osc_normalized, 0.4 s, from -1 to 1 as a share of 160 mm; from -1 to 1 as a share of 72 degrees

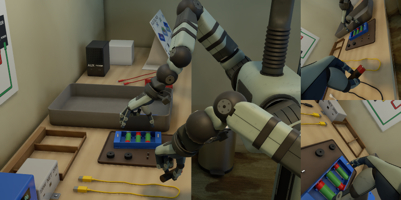R 459 -63 76, -1 0 -100, 100 -6 -1, 81, tips 12 -10 103, 20 90 104, 6 89 105, -9 34 55. L 380 268 111, 0 0 -100, -64 77 0, 5, tips 13 -27 104, 13 -52 105, 5 -38 53, -8 -37 47. Base. Camera 470 987 630, -5 -91 -40, -100 5 1

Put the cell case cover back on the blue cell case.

[0.001, -0.127, 0.197, 0.004, -0.001, 0.137, -0.38, 0.000, 0.122, 0.010, -0.001, -0.102, 0.008, 0.001, -0.077, 0.003, 0.000, 0.000, 0.000, -0.002, 0.003, 0.000, 0.000, 0.000, 0.000, 1.00, 0.000, 0.000, 0.000, 0.000, 0.000, 0.000, 0.000, 0.000, 0.000, 0.000, 0.000, 0.000, 0.000, 0.000, 0.000]
